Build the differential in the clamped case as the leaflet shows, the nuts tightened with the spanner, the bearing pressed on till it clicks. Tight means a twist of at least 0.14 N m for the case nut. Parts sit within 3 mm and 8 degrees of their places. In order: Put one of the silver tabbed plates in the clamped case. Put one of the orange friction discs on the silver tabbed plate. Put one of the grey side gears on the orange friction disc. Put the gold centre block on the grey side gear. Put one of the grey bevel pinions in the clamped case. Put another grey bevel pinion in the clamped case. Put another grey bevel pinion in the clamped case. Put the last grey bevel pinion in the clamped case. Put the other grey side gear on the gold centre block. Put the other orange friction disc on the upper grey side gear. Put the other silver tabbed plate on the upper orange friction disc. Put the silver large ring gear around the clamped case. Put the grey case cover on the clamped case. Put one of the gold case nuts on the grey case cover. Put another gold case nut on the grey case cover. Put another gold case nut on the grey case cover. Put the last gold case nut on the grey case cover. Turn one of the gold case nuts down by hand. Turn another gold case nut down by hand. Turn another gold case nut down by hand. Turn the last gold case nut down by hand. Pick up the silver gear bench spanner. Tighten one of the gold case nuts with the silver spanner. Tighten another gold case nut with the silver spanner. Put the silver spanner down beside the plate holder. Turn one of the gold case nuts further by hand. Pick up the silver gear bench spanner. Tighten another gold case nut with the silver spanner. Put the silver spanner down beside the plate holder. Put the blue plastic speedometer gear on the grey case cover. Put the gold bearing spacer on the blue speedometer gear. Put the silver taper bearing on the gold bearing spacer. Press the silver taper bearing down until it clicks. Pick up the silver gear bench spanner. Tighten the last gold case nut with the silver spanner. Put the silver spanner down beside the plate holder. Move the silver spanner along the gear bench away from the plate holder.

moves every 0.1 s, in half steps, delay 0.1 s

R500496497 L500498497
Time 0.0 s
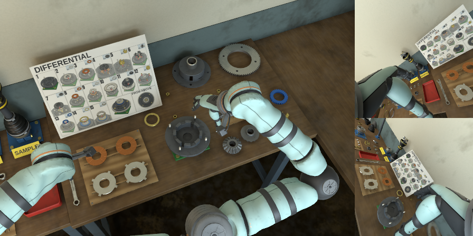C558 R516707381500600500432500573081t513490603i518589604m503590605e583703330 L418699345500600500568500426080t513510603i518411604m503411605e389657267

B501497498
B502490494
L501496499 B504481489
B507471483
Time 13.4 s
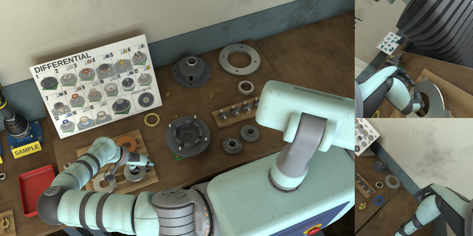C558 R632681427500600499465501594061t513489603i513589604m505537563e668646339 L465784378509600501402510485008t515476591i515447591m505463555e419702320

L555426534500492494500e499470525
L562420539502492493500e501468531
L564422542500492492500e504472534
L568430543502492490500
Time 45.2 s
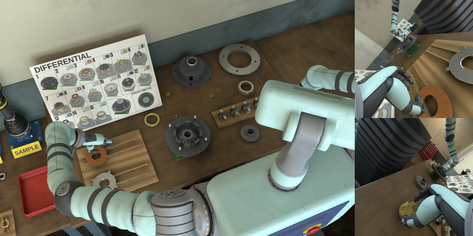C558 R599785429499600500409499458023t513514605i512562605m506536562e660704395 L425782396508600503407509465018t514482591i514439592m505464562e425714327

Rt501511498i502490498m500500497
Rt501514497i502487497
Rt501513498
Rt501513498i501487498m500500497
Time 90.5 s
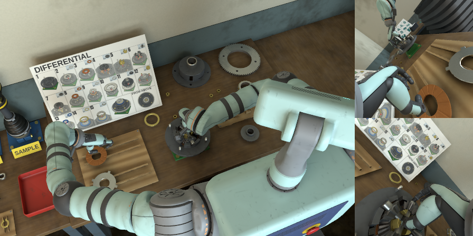C558 R502769412501600501466500594029t513511605i513566606m506538553e580715414 L425782396508600503407509465018t514482591i514439592m505464562e425714327

R513452499500498500500i500501500m500499503
R528446499500492500500m500498506
R564462499500478500500t500501500m500498506
R596486500500466500500m500500505e612482526
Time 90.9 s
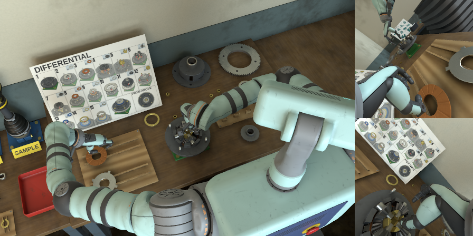C558 R506760413500600501461499592029t513511605i513567606m506536557e588710418 L425782396509600503407509465018t514482591i514439592m505464562e425714327

R610502500500460500500m500501504e631484517
R613512501500460500500e637486503
R609526499499462499500e632488489
R603540499499462499500e626488476
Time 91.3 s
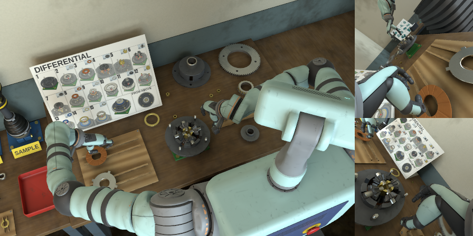C558 R529761413500600501437499577028t513511605i513567606m506537562e617707419 L425782396508600503407509465018t514482591i514439592m505464562e425714327

R601546498500464500500e621482467
R602546500500464500500
R599544500499464499500
R594542500499468499500
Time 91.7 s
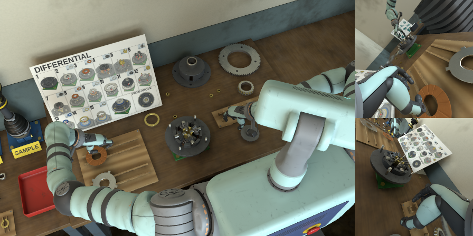C558 R551771413500600501418499557028t513511605i513567606m506537562e642702411 L425782396508600503407509465018t514482591i514439592m505464562e425714327

R569530500500476500500
R544518498500484500500
R521508500499492499500
R507502499
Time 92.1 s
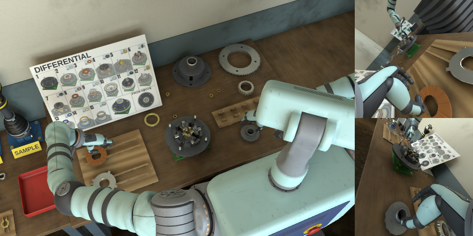C558 R564778413500600501410499543028t513511605i513567606m506537562e650698406 L425782396508600503407509465018t514482591i514439592m505464562e425714327

hold
hold
hold
R500508497t500498500i500502500
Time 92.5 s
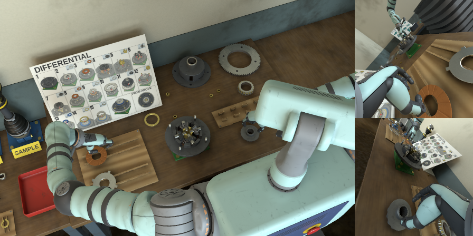C558 R564778413500600501409500542028t513511605i513567606m506537562e650698406 L425782396508600503407509465018t514482591i514439592m505464562e425714327

R500518497
R500522497i500501500
R500522497
R501520499
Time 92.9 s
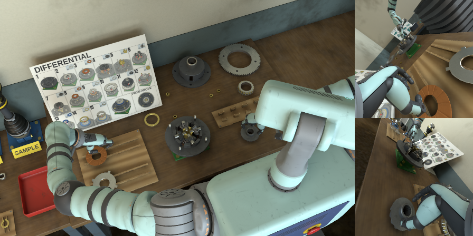C558 R564783413500600501409500542031t513510605i513569606m506537562e649702406 L425782396508600503407509465018t514482591i514439592m505464562e425714327

R501514499
R501508499
hold
hold
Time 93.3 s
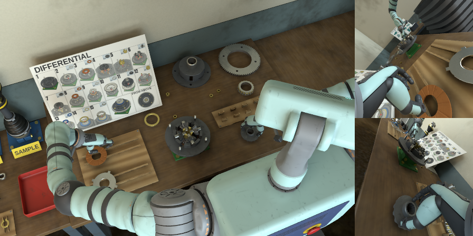C558 R564785413500600501409500542031t513510605i513569606m506537562e649704406 L425782396508600503407509465018t514482591i514439592m505464562e425714327

hold
Rt500505500i500495500
hold
Rt500505500i500495500
Rt500504500i500494500
Rt500504500i500494500
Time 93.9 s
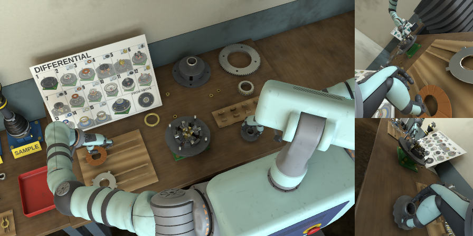C558 R564785413500600501409500542022t513515605i513562606m506537562e649703406 L425782396508600503407509465018t514482591i514439592m505464562e425714327

Rt500504500i500494500
Rt500505500i500499500
Rt499503499i500495499
Rt500509498i501489497m500500499
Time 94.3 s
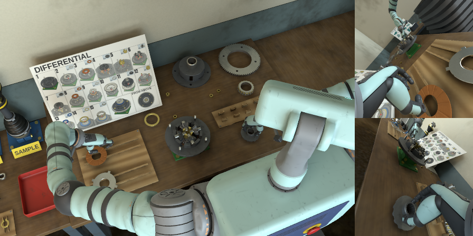C558 R564785413500600501409500542018t513518605i513560606m506537562e649703406 L425782396508600503407509465018t514482591i514439592m505464562e425714327

Rt501514496i502483495m500500497
Rt501516496i502482495
Rt501517496m500500497
Rm500500497
hold
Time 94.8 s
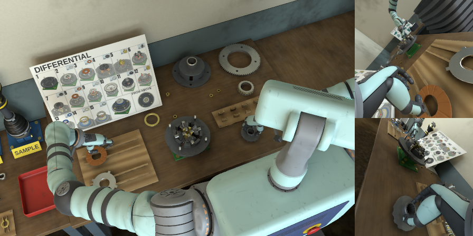C558 R564785413500600501409500542017t513518604i512558605m506537558e649704406 L425782396508600503407509465018t514482591i514439592m505464562e425714327

Rm500500497
R500490497
R499478499
R486466496500498500500m500500498
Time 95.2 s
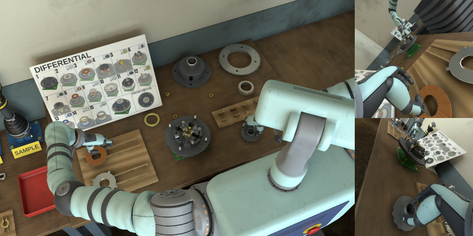C558 R564784413500600501409500542017t513518604i512558605m506537555e649702406 L425782396508600503407509465018t514482591i514439592m505464562e425714327

R466458492500494500500
R444446491500492500500e458480535
R427438490501492501500e441478542
R417434488501490501500e431478543
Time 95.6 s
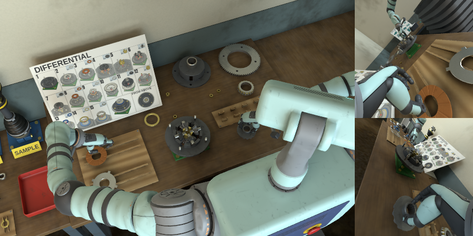C558 R555775412500600501408500539017t513518604i512558605m506537553e641698412 L425782396508600503407509465018t514482591i514439592m505464562e425714327

R414434488500488500500
R414434488500488500500
R416436487500490500500
R410446487500490500500
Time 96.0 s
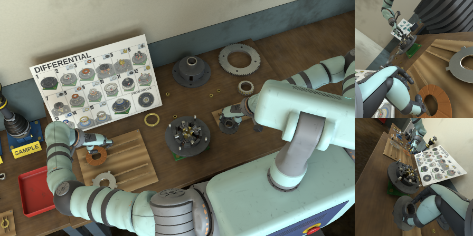C558 R536762410501600501405500531017t513518604i512558605m506537553e624693421 L425782396508600503407509465018t514482591i514439592m505464562e425714327

R404466486501488501500
R402482486500488503500
R403490488500488503500
R420494488501490501500e418496501
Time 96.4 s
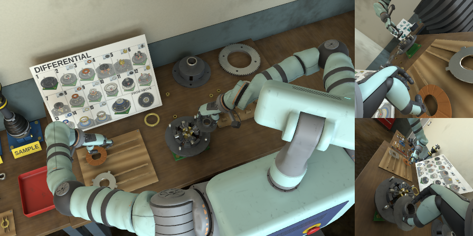C558 R515756407501600501403500522017t513518604i512558605m506537553e603692424 L425782396508600503407509465018t514482591i514439592m505464562e425714327

R444494491501492501500
R471494494
R492496497
hold
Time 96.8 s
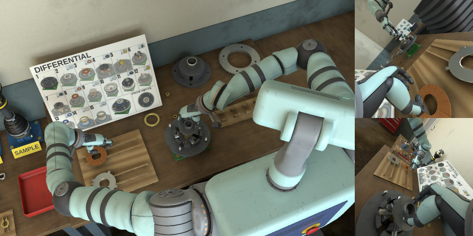C558 R503756405500600501402500518017t513518604i512558605m506537553e594691424 L425782396508600503407509465018t514482591i514439592m505464562e425714327

hold
hold
hold
R501504499501500499500
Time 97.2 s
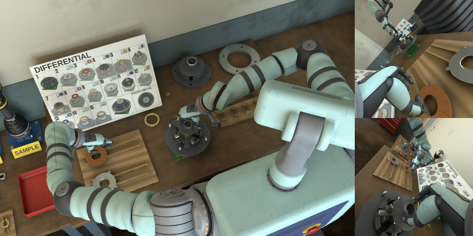C558 R503756405500600501402500518017t513518604i512558605m506537553e594691423 L425782396508600503407509465018t514482591i514439592m505464562e425714327

R503512497504500499500
R504516499506500497500
R504518499504500499500
R503514497
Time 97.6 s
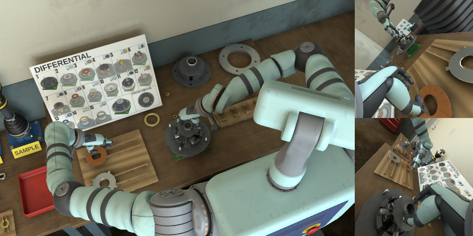C558 R504759406501600504402501518017t513518604i512558605m506537553e593694423 L425782396508600503407509465018t514482591i514439592m505464562e425714327

R501510499
hold
R503498497
hold
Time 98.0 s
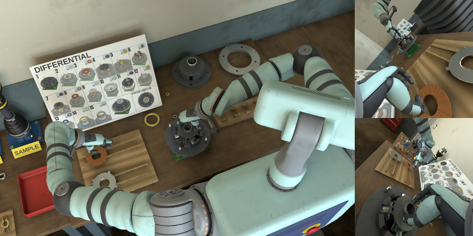C558 R503762405501600504402500518017t513518604i512558605m506537553e593696423 L425782396508600503407509465018t514482591i514439592m505464562e425714327

hold
hold
R503498500t500514497i503486496m500501499
Rt500506499i501494499
Rt500499500i500501500m500499500
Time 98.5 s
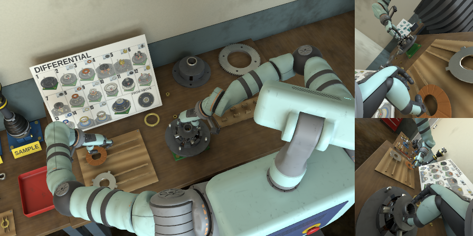C558 R504762406501600504402500518018t513518604i513558605m506538553e593696423 L425782396508600503407509465018t514482591i514439592m505464562e425714327

Rt500499500m500499501
Rt500498500i499502500
Rt500498500i500502500
Rt500496500i500505500
Rt500495500i500508500m500500504
Rt500497500i501508500m500500505
Rt500499500m500500505
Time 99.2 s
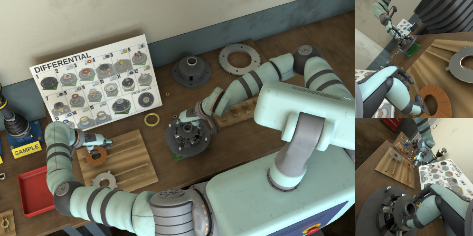C558 R504762406501600504402500518027t513512605i512566606m506537556e593696423 L425782396508600503407509465018t514482591i514439592m505464562e425714327

Ri501502500m499500505
Ri500499500
Ri500498500
Ri500497500m500500501
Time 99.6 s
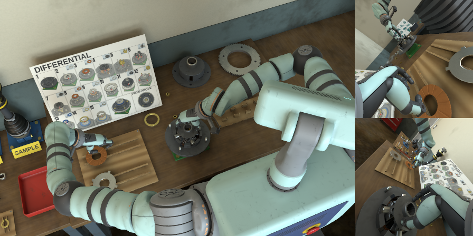C558 R503762406501600504402500518028t513512605i513567605m505537562e593696423 L425782396508600503407509465018t514482591i514439592m505464562e425714327

hold
hold
R503488497i499499500 L503504497
R504474499 L503514497
R517464507 L503518497
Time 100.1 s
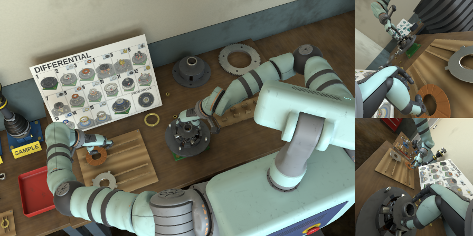C558 R504760406501600504402500518027t513512605i512566605m505537562e593694423 L425784396509600503407509465018t514482591i514439592m505464562e426715327

R533462516i500501500 L503520497
R557472527 L503518497
R577486541497500500500 L503514497
R587496546496500501500 L504506499
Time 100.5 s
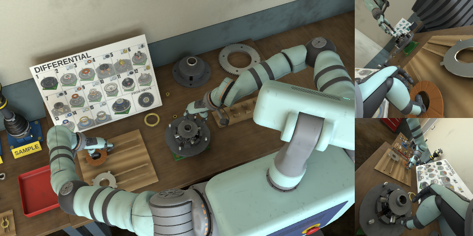C558 R515754412501600504402500518028t513512605i512567605m505537562e606688424 L425789395509600503407509465018t514482591i514439592m505464562e428718329

R590498546
R590496546497500500500
R587496546
R583496544497500500500
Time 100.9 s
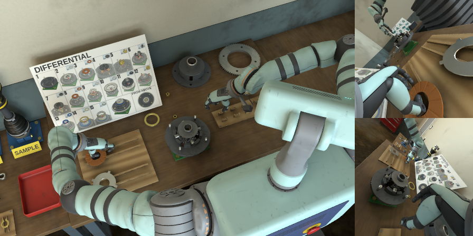C558 R534754422500600502402500517028t513512605i512567605m505537562e625684421 L425789395508600503407509465018t514482591i514439592m505464562e428718329

R580498541
R562498533e545474481
R541498522
R521496511500500500500
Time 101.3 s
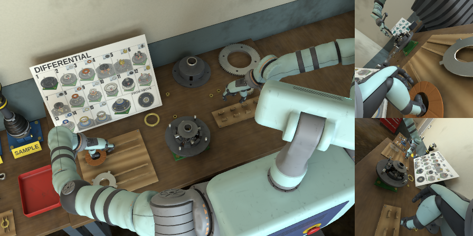C558 R547754430500600501402500518028t513512605i512567605m505537562e636679417 L425789395508600503407509465018t514482591i514439592m505464562e428719329

hold
hold
hold
hold
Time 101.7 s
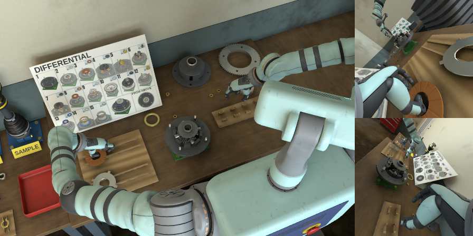C558 R548754430500600501402500518028t513512605i512567605m505537562e636678416 L425789395508600503407509465018t514482591i514439592m505464562e428719329

hold
R502498496
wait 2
Lt500498500i500502500
Lt501495500i501505500
Li501505500
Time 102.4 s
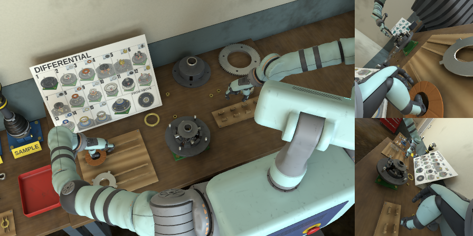C558 R548754430500600501402500517028t513512605i512567605m505537562e636679416 L425789395508600503407509465016t514481591i514441592m505464562e428719329

Li501505500
Lt500498500i500505500
Lt500498500i500505500
Lt500502499i500501499
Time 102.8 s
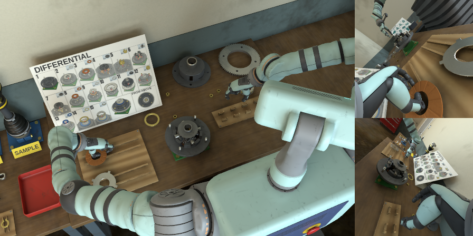C558 R548754430500600501402500517028t513512605i512567605m505537562e636679416 L425789395508600503407509465009t514477591i515447592m505464562e428718329

Lt500499498i501502498
Lt500496498i501504498m500500497
hold
hold
Lm500500497
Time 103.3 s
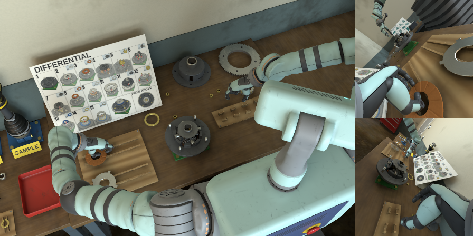C558 R548754430500600501402500517028t513512605i512567605m505537562e636679416 L425789395508600503407509465008t514476590i515448591m505464559e428718329

hold
hold
L501486499
L507472499
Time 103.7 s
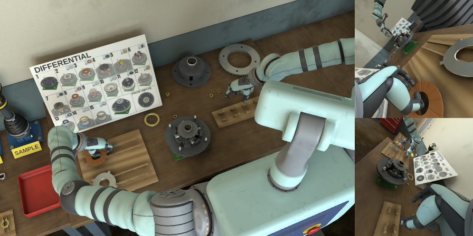C558 R548754430500600501402500517028t513512605i512567605m505537562e636679416 L425788395508600503407509466007t514476590i515447591m506464557e427718329

L530462503501500499500
L559456506
L580452509502500496500
L593448511
